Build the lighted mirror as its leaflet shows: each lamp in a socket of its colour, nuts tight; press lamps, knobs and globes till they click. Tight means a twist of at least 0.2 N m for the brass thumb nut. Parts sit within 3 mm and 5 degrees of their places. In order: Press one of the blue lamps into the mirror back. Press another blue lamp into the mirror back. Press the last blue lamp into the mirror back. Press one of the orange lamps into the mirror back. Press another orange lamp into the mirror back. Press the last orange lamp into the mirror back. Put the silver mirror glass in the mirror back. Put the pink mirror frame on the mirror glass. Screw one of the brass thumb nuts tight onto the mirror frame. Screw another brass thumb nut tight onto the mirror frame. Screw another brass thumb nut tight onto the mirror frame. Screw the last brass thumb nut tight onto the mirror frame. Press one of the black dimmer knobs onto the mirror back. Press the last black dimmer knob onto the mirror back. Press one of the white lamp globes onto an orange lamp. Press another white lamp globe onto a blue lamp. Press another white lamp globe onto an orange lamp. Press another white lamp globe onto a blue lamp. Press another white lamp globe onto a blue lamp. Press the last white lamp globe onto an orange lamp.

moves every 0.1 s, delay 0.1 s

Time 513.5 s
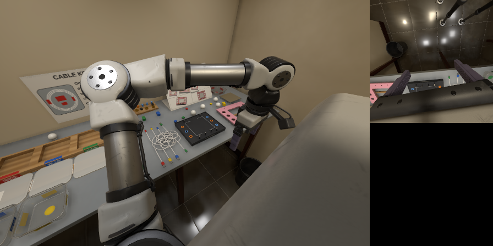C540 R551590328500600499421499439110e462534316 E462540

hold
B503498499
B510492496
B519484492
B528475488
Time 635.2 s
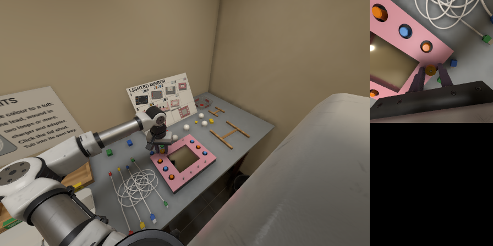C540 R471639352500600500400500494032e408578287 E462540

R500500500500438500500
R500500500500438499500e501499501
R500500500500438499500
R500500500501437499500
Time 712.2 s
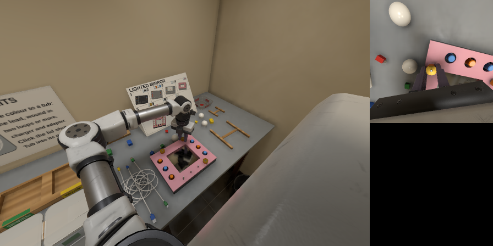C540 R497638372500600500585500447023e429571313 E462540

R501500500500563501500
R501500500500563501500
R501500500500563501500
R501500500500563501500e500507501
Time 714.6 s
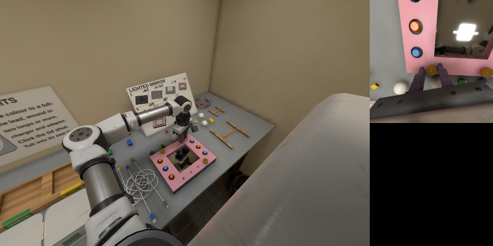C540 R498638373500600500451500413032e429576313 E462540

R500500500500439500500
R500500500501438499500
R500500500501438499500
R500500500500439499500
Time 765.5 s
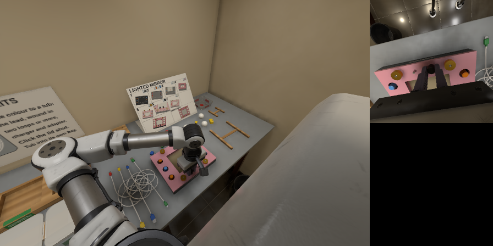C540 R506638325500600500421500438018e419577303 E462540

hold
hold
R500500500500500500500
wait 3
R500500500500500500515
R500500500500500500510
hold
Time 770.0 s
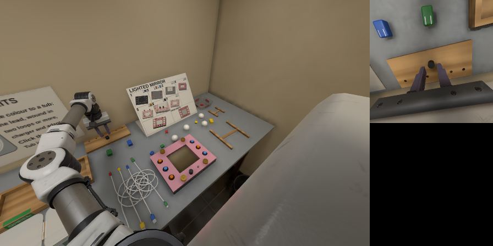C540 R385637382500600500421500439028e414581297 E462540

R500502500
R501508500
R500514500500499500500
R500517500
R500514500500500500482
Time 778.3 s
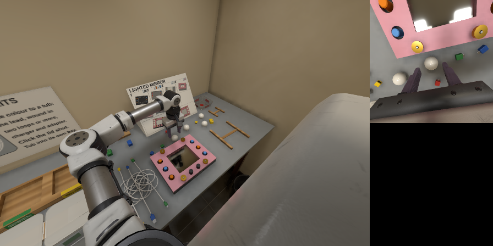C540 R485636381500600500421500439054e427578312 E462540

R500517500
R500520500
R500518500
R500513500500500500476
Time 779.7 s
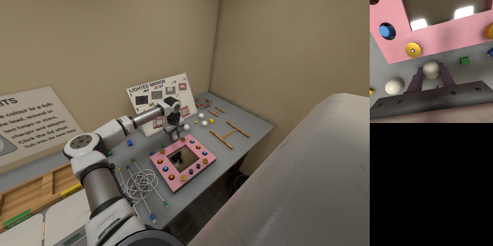C540 R485643381500600500421500439039e427581312 E462540

R498467492
R494476483
R488487469
R483494456
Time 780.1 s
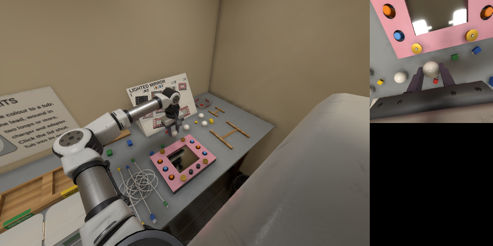C540 R484631378500600500421500439039e425575309 E462540

R480499447
R480500444e468503455
R480500445
R482500449
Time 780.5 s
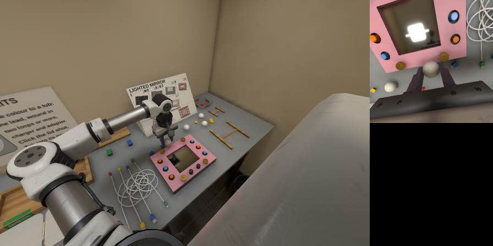C540 R477629358500600501421500439039e412574293 E462540

R486502459
R490503471
R494505485
R498507495
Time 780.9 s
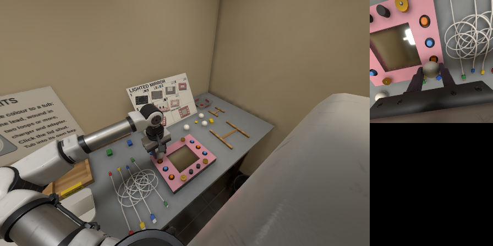C540 R470629340500600500421500439039e405575278 E462540

hold
hold
hold
R499505500
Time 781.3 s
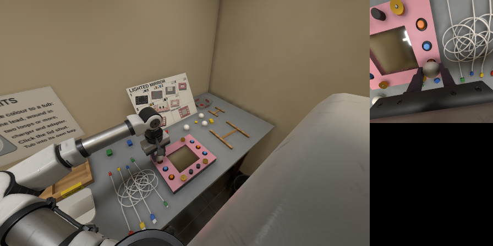C540 R470631339500600500421500439039e404576277 E462540

R500510500
R500512500
R500511500
R500511500
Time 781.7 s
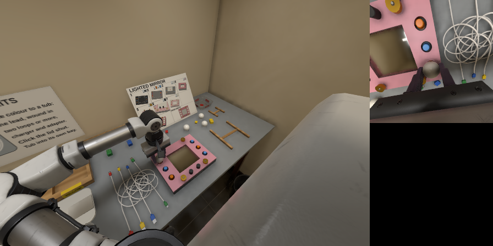C540 R470635339500600500421500439039e404577277 E462540

R500510500
R500509500
R500506500
R500503500
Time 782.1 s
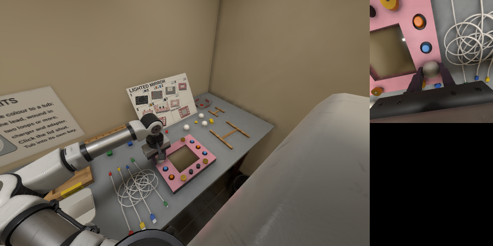C540 R470638339500600500421500439039e404579277 E462540

R500501500500500500500
R500500500
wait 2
R500500500500500500515
R500500500500500500511
hold
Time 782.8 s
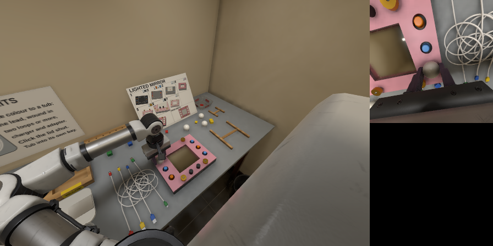C540 R470638339500600500421500439039e404579277 E462540

hold
hold
hold
R500497500
R500490500
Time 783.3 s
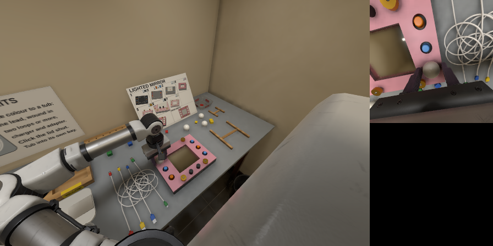C540 R470638339500600500421500439050e404579277 E462540

R501482502500500500504
R502476505
R507478515
R515486529
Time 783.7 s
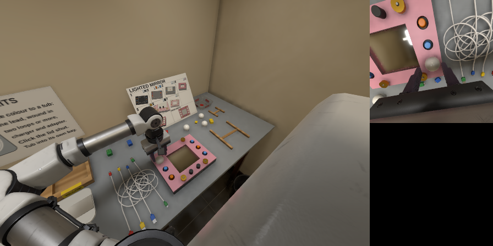C540 R470630341500600500421500439050e404576278 E462540

R521494542
R525498550
R527500554
R528500555
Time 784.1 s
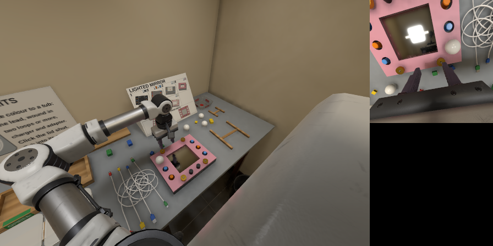C540 R479627358500600500421500439054e412573293 E462540

R528501555
R527501556
R527501556
R527501556
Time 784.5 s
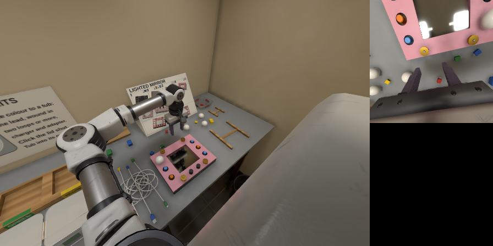C540 R491628381500600499421499439054e428573312 E462540

R526501552
R523503546
R517509534
R509516520
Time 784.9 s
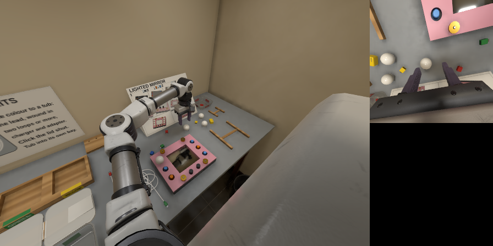C540 R501628401500600499421500439054e448574326 E462540

R503519509
R500516503
R500510501
hold
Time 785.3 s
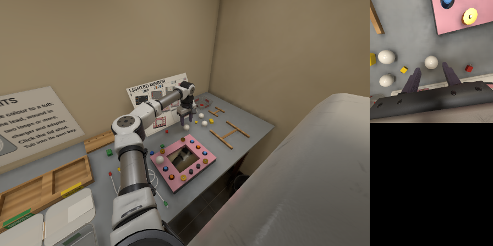C540 R503635405500600500421500439054e454577329 E462540

hold
hold
R499504499
R499510499
R500517500
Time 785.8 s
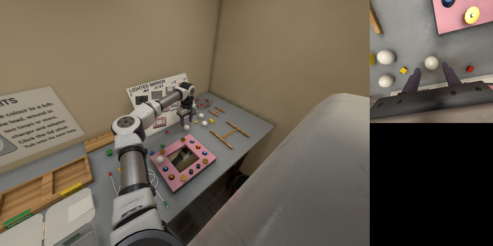C540 R503636405500600500421500439054e453578329 E462540

R500520500
R500519500
R500513500500500500477
R500507500
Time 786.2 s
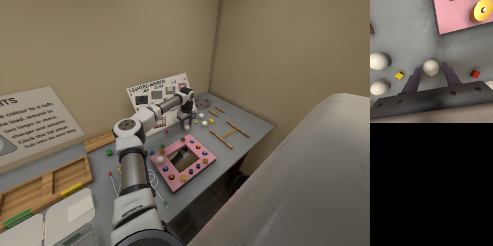C540 R503643405500600500421500439054e453582329 E462540

R500503500
hold
hold
hold
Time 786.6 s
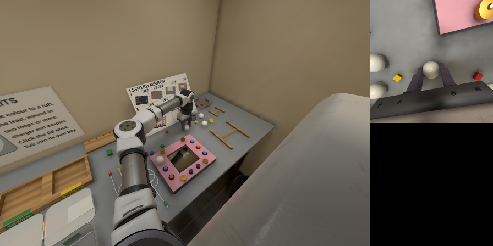C540 R503645405500600500421500439039e453583329 E462540

hold
R500494500
R500486500
R500473500
R500465498
R502467490
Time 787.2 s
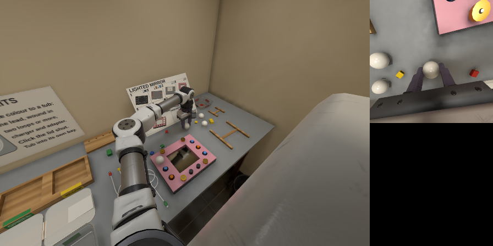C540 R503640405500600500421500439039e453580329 E462540

R505476479e486490492
R509488464e477496488
R512496451
R513499444
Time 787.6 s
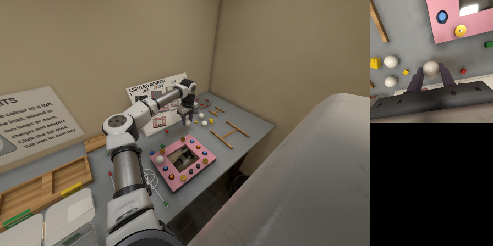C540 R504629396500600501421500439039e448575326 E462540

R513500445
R510501456
R508503468
R504505483
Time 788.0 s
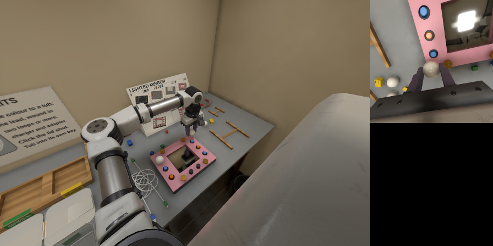C540 R509629375500600501421500439039e438574320 E462540

R502507493
hold
hold
R500500501
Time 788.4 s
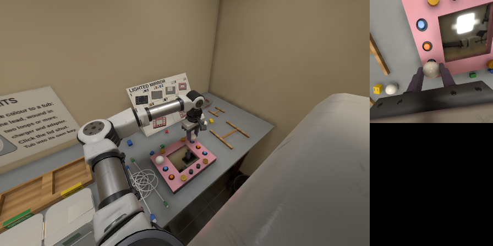C540 R510631370500600500421500439039e436574319 E462540

hold
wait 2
R500505500
R499510500
R499512500
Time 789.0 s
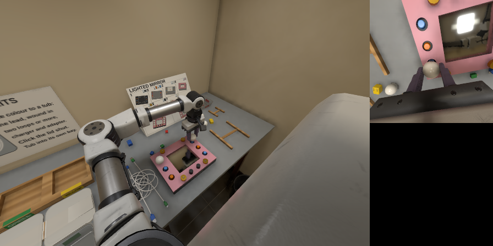C540 R510632371500600500421500439039e436575319 E462540

R499511500
R499510499
R499510500
R500509500
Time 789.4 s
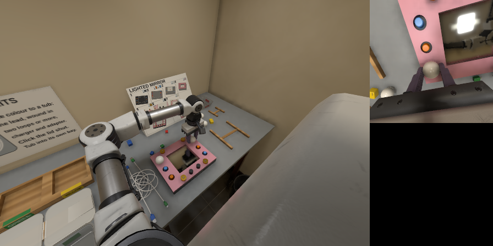C540 R510637370500600500421500439039e436577319 E462540

R500507500
R500503500
R500500500
R500499500
hold
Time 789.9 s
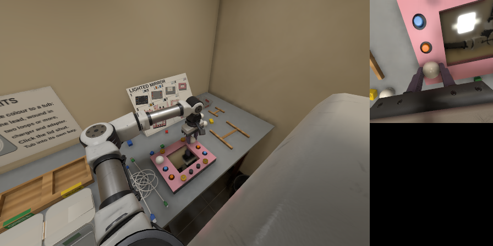C540 R510638371500600500421500439039e436578319 E462540

hold
R500499500500500500514
R500499500500500500511
hold
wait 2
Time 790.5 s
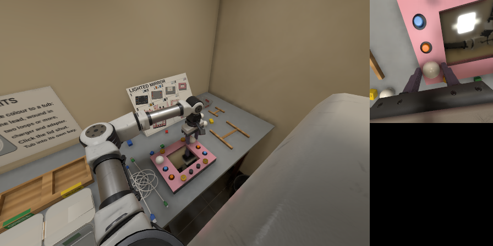C540 R510638371500600500421500439052e436578319 E462540

hold
R500497500
R500490500
R501482502500499500504
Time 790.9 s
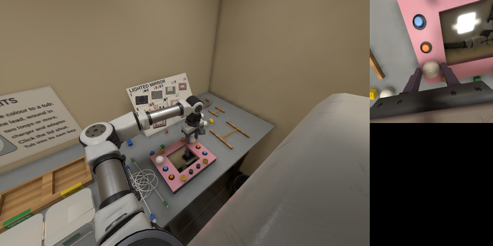C540 R510637370500600500421500439050e436577319 E462540

R503476505
R509478515500499500500
R516486530500498500500
R523494543500496500500
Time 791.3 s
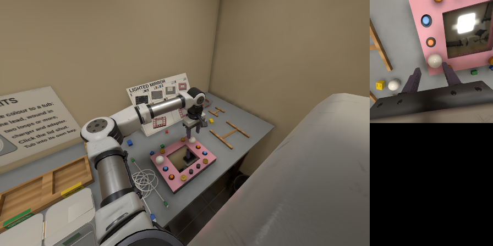C540 R512628375500600500422500437054e438573320 E462540

R527499550500495500500
R529500554501495500500
R529501556501496500500
R528502553501496500500
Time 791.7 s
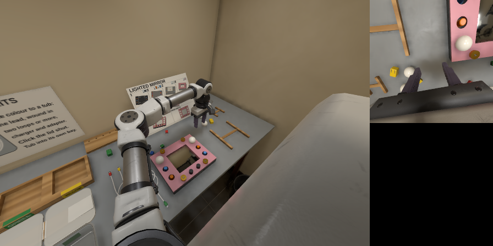C540 R523627396500600500426500432054e457573330 E462540

R525504547501496500500
R519509535501497500500
R510516520
R504519509
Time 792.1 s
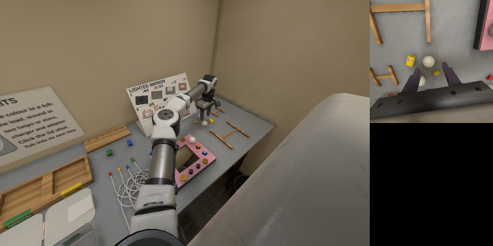C540 R533630413500600499430500429054e484575336 E462540

R501516504
R501510502
hold
hold
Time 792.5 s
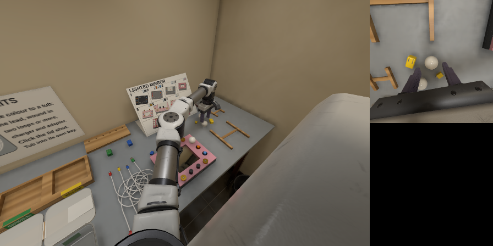C540 R533635414500600500430500429054e488579336 E462540

R500500500500499500500
hold
hold
R500505500
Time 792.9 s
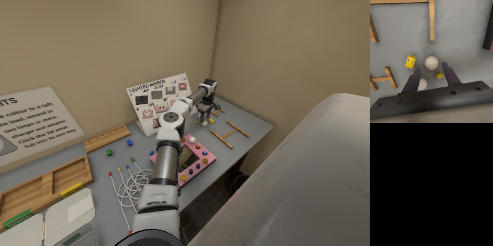C540 R533635414500600500430500428054e488579336 E462540

R499510499
R499517499
R500520500
R500519501
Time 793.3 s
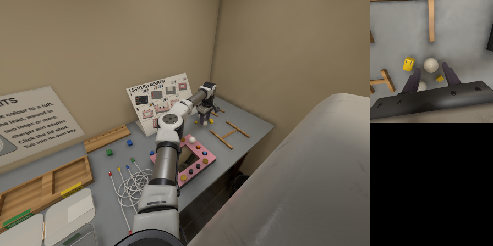C540 R533640414500600500430500428054e487581336 E462540

R500514500500500500477
R500508500
hold
hold
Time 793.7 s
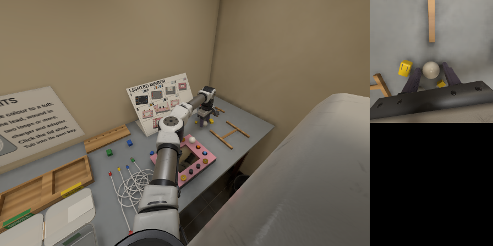C540 R533645414500600500430500428053e487584336 E462540

hold
hold
R500500500
hold
R500500500500500500490
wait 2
R500493500
R500483500
R500468500
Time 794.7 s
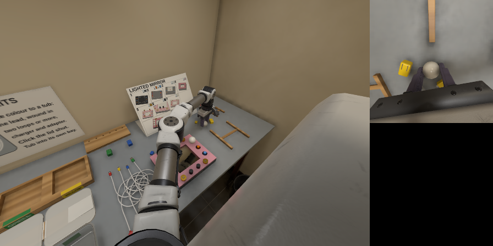C540 R533644414500600500430500428039e487583336 E462540

R500459499
R499460495500501500500
R497468488
R492481473500502500500
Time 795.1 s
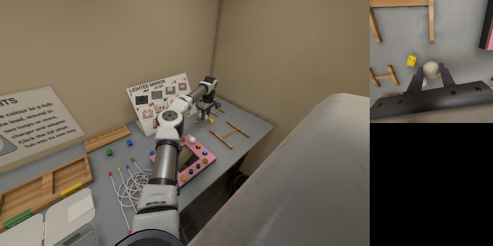C540 R533630413500600500430500429039e486576336 E462540

R488491458500503500500
R484498446499504500500
R483500440499504500500
R483501437499504500500e444501480
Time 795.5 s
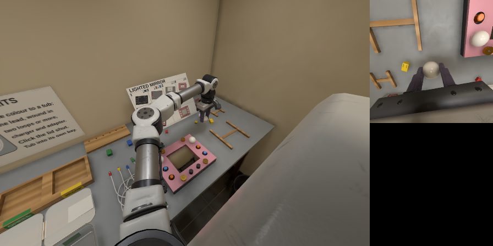C540 R529624398500600501427501432039e466572332 E462540

R482501437499504500500
R483502440498504500500
R485503445498504500500
R490508460499503500500
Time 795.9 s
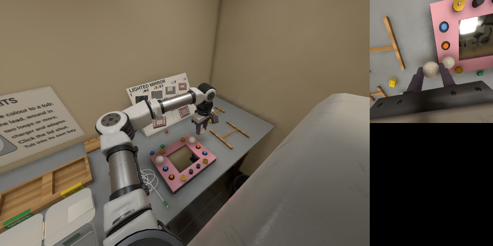C540 R521625373500600501423501436039e445571324 E462540

R494513476499502500500
R497515489
R499513496
R500508499
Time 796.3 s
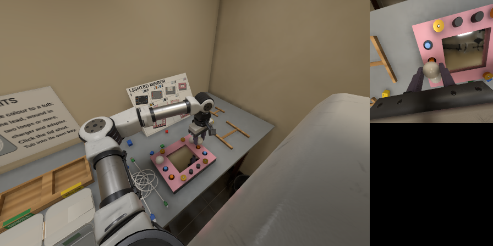C540 R518629361500600500421500438039e437573319 E462540

hold
hold
hold
R500505501
R499510501
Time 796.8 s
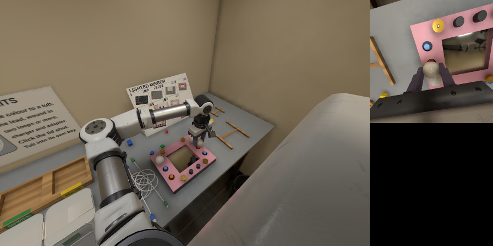C540 R518631360500600500421500438039e437574320 E462540

R499513500500500499500
R499511500
R499511500
R500510500
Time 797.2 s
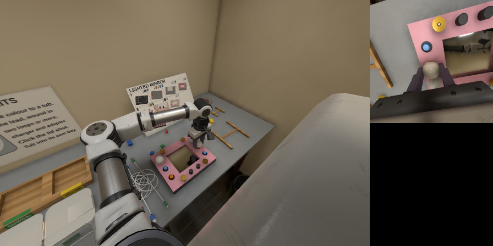C540 R518635361500600500421500438039e437576319 E462540

R500509500
R500506500
R500503500
R500500500
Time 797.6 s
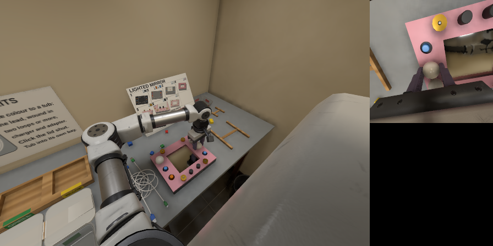C540 R518638361501600500421501438039e437578320 E462540

hold
hold
R500500500500500500514
R500500500500500500511
hold
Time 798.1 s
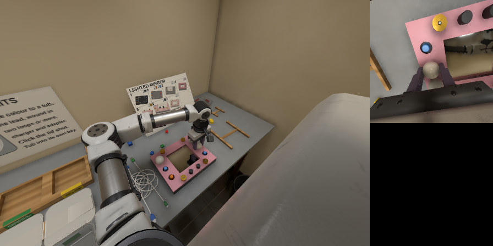C540 R518638361500600500421500438039e437578320 E462540

hold
R500499500
R500495500
R500490500
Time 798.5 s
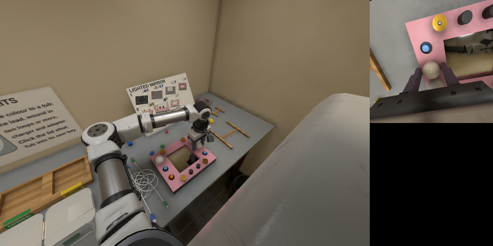C540 R518638361500600500421500438050e437578319 E462540

R500482500
R500477500
R500479500
R500486500
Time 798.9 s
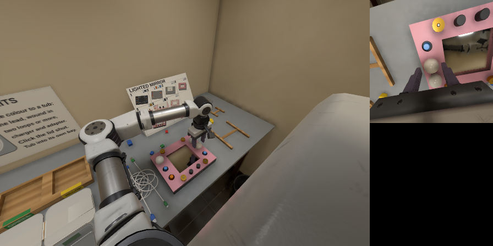C540 R518631361501600500421501438050e437574319 E462540

R500493500
hold
hold
hold
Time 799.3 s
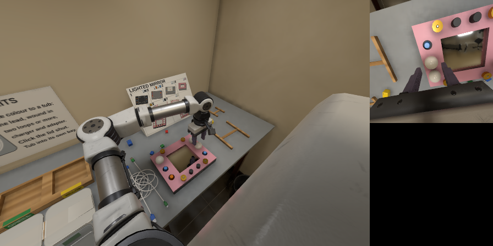C540 R517627361500600500421500438050e437572319 E462540

B500498498
B499492493
B497484486
B494475479
B493468473
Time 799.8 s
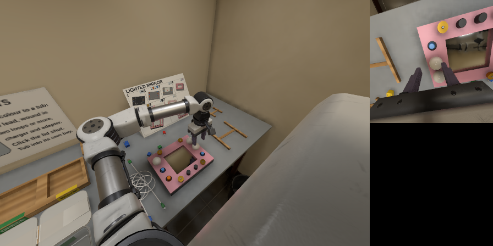C540 R518627361501600500421501438050e437572319 E462540

B492463469
B492461467
B491461467
B492464468
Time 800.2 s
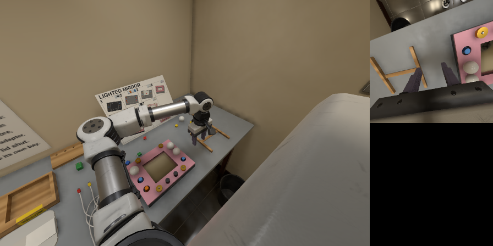C540 R518628361501600500421500438050e437572319 E462540

B493468472
B495474477
B496482484
B498491491
